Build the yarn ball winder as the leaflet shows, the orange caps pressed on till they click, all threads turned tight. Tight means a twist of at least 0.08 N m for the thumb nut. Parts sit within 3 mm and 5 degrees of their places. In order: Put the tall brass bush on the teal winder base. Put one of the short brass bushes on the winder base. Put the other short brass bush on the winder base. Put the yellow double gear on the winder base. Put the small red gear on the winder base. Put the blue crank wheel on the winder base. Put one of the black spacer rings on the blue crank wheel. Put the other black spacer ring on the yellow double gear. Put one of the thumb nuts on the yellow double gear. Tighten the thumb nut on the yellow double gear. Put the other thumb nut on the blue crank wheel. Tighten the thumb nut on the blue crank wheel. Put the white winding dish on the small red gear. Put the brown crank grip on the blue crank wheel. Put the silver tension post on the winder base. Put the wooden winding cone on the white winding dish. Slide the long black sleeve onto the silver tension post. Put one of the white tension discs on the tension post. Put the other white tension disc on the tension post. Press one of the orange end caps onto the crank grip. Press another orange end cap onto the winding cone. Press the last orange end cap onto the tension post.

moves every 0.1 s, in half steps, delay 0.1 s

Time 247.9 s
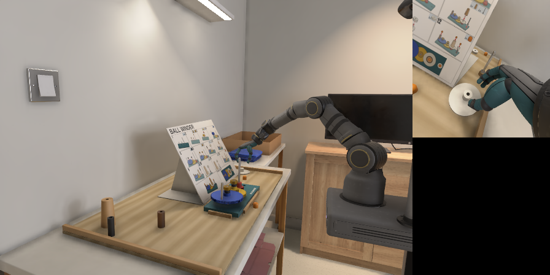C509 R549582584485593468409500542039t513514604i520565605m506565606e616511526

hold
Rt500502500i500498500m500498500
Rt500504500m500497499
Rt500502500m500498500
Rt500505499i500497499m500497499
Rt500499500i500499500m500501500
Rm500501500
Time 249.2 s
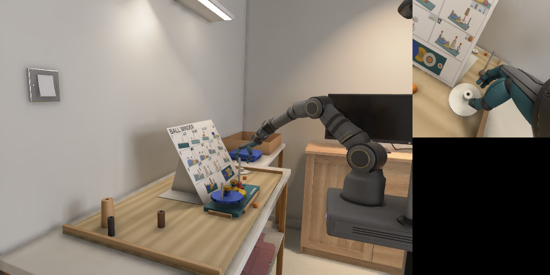C509 R549582583485593468409500542035t513515604i520563606m506563605e616511526

R492542487
R494538487
R497526491
R497514495
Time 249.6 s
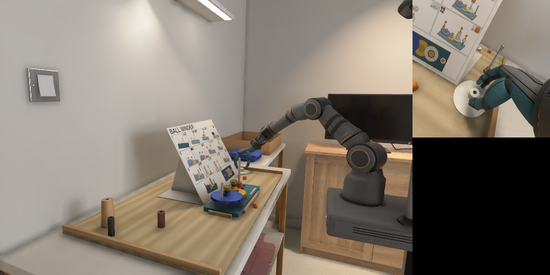C509 R547589581485593467409500542035t513515604i520563606m506563605e615512527

hold
hold
hold
Rt500503500i500496499m500497500
Rt500505500i500493499m500495500
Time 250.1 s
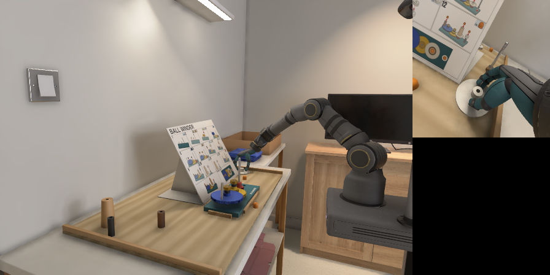C509 R547591580485593468409500542035t513515604i520563606m506563605e615513527

Ri500494500m500495500
Rt500504500i500496500m500495500
Rt500504500i500496500m500495500
Ri500495500m500495500
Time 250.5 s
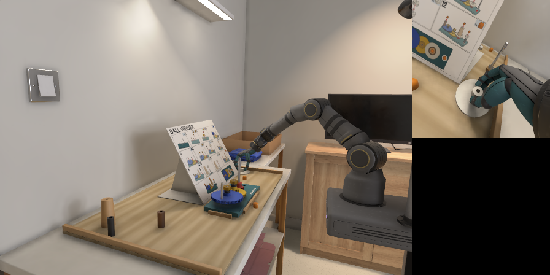C509 R547591580485593468409500542023t513521604i520556605m505557605e615513527

Rt500504500m500495500
Rt500504500i500495500m500495500
Rt500499500i500499500m500495500
Rt500505499i499497499m500498499
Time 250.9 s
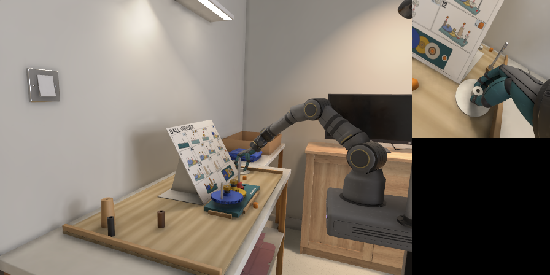C509 R547591580485593468409500542017t513523605i520552606m506552606e615513527

Rt501512496i499495498m500496497
Rt502518494i499493497m499495496
Rm499494497
Rt501516495i499492497m499492497
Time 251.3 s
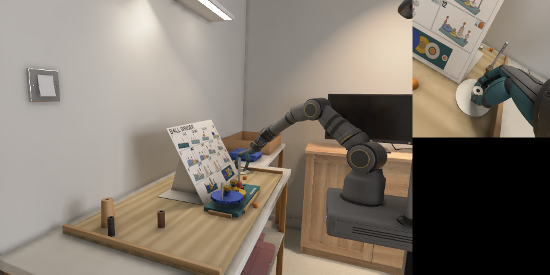C509 R547591580485593468409500542015t513525604i520552605m505552605e615513527

Rt501515496
hold
hold
Rt501510497i498494498m500495498
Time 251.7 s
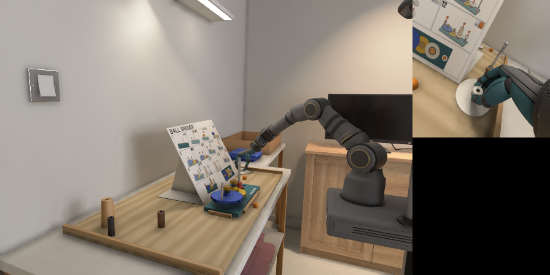C509 R547591580485593468409500542014t512525604i521552605m505552605e615513527

R500498500
R500488500
R503474499500498500500
R512452489500494500500
R523436476500488500500
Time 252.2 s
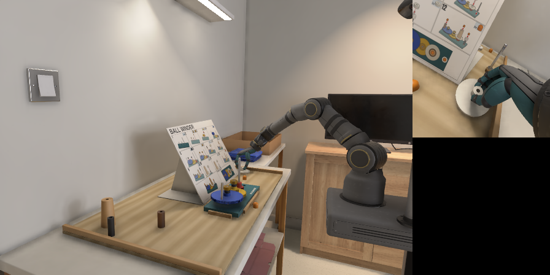C509 R547589580485593468409500542015t512524604i520552605m505552605e615512527

R541428448500476500500
R547434423500466500500t501511497
R531436401498458499500t502513496i499493498m500494498
R503438389498454499500t502515496i499492498
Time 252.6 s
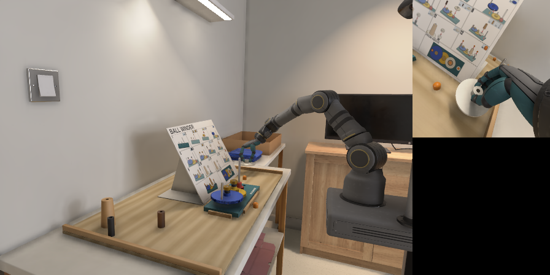C509 R553577572489594466405499530015t512524604i520552605m505552605e621504521

R479440386498452499500t502515495m500493497
R465442385498454499500
R458442385499456497500i499491497
R455442384498458499500
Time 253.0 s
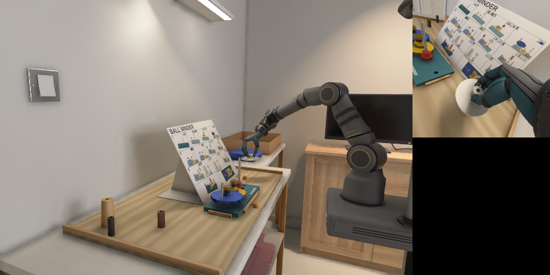C509 R552566552499593465400499501014t513525604i520552605m505552605e624497512

R454442385500460500500
R453444387500460500500
R455444388500460500500
R455444388498460499500
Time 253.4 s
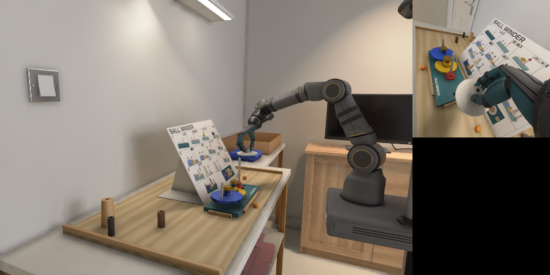C509 R544555530509594466403500475014t513525604i521552605m505552605e623495506

R456444386498460499500
R456450391498462499500
R463480410497468501500
R474514434499478502500
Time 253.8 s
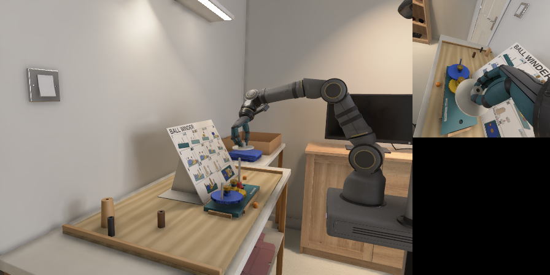C509 R536545509518593469413501451014t513525604i521552605m505552605e619496503

R487534464500488500500
R496532486
R499520497
hold
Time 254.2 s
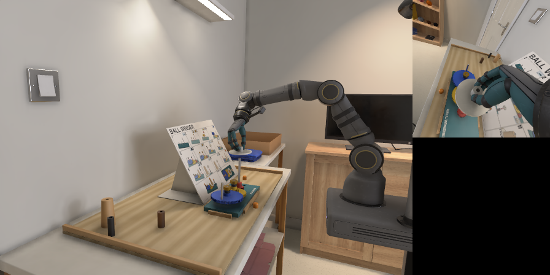C509 R533549500521593471418501442014t513525604i521552605m505552605e615497502

hold
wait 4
R499502502
R499504504
R499510504
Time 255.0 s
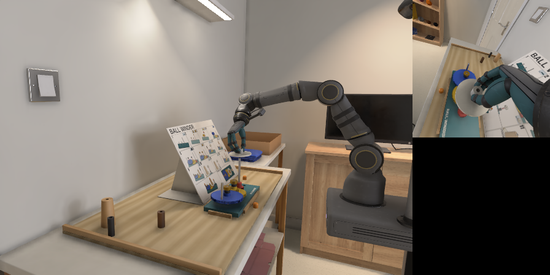C509 R533550500521593471418500442014t513525604i521552605m505552605e615497502

R499512502
R500512500
R500508500
R499506502
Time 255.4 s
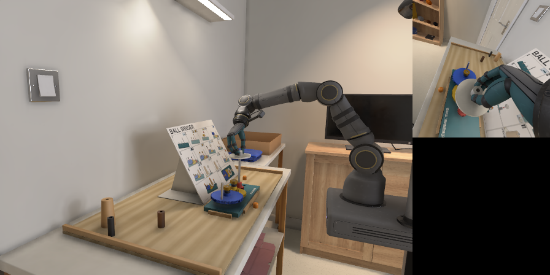C509 R533552500521593471418500442014t513525604i521552605m505552605e615497503

R497504501
Rt502514496i497490497
R498502499
R500504500
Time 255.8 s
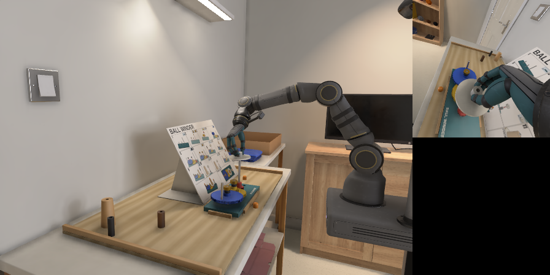C509 R532553500521593471418500442014t513525604i520552605m505552605e614498503

R500504500
R500506500
R501506503
hold
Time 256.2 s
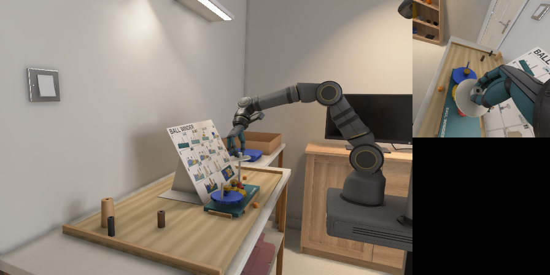C509 R532554500521593471418500443014t513524604i519551605m505551605e614498503

hold
hold
R502508501501500504500
R502516501501500509500
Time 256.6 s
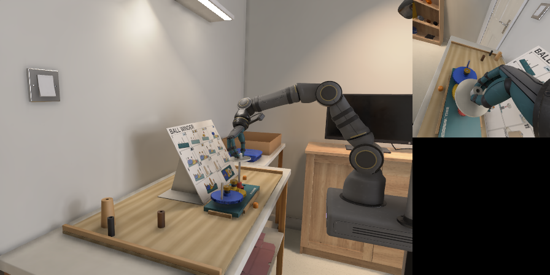C509 R533555500521593471418500442014t513524604i519551605m505551605e614498503

R502528501501500509500
R502536501
R501546503
R501552503t500516496i499491497
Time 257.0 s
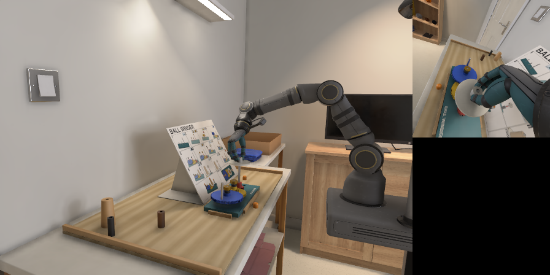C509 R533560500517594472418497442014t513524604i519551605m505551605e615497503

R499556502
R499556502
R499554502e484510503
R499548502
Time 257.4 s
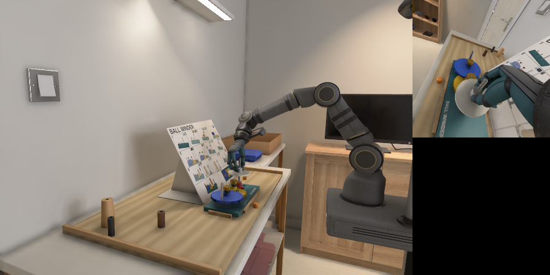C509 R533570500517594471418497442014t512524605i520551605m505551605e613499505

R499536502
R499524502
hold
hold
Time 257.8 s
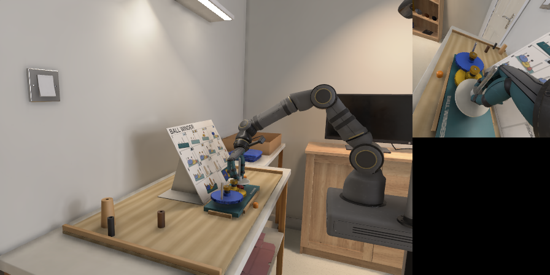C509 R533577500517594471418497442014t512524605i520551605m505551605e610501505

hold
Rt500508498i499495499m500497499
Rt500499500i500499500m500499500
Ri500501500m500501500
Rt500498500i500502500m500502500
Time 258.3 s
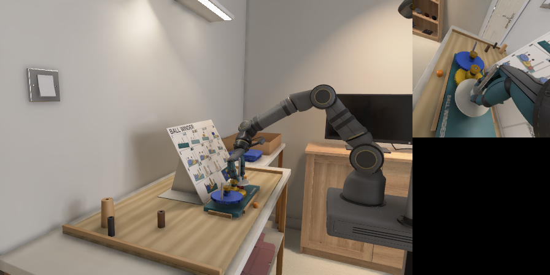C509 R533578500517594472418497442016t513523605i520552606m505552605e610501505

Rt500498500i500502500m500503500
R502500501t500498500i500503500m500503500
Rt500493500i500509500m500508500
Rm500508500
Rm500507500
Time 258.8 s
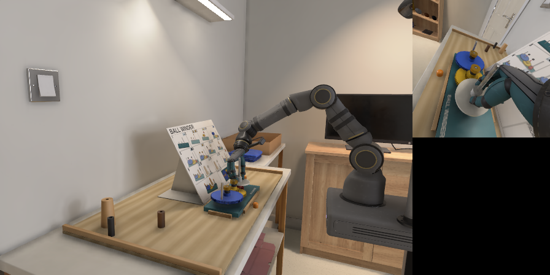C509 R533578500517594472418497442027t512518605i520559606m505558605e610501506

Ri500503499
hold
hold
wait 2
R497494503
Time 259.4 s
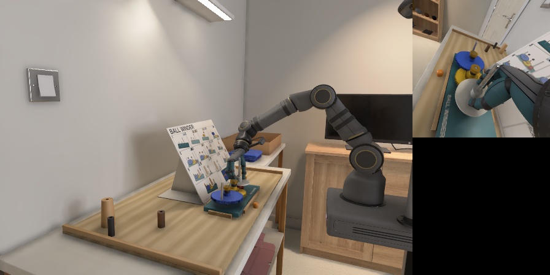C509 R533578500517594472418497442035t512515605i520563605m505563605e610501506

R492484510
R487468519
R480454529499500502500
R464452513504494506500
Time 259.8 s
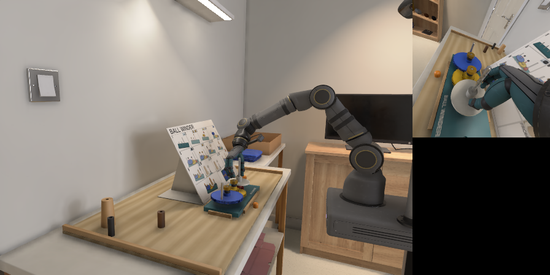C509 R531574502517594472418497442035t512515605i520563605m505563605e610501506

R443464481511482510500
R425480441520470515500
R411492413527464520500
R413498393527466522500
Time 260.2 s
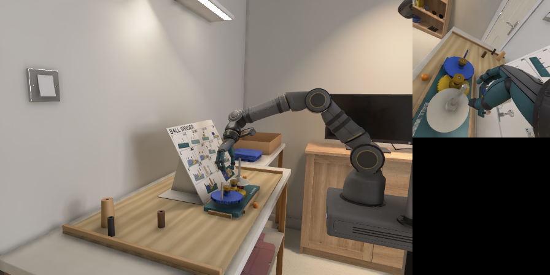C509 R520568498513597482427497432035t512515605i520563605m505563605e605504505

R427504377521472518500
R445510368515482513500
R458514361508488509500
R467516360504492508500
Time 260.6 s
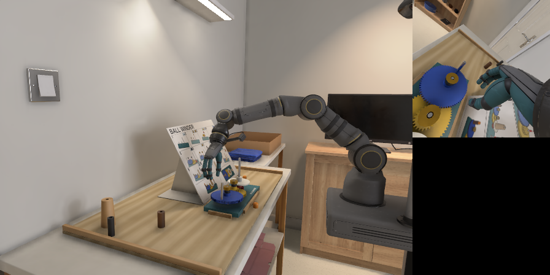C509 R507569475505600496439500421035t512515605i520563605m505563605e596510496

R473516360503494505500
R477516366503496505500
R480516377503496505500
R485512400503496505500
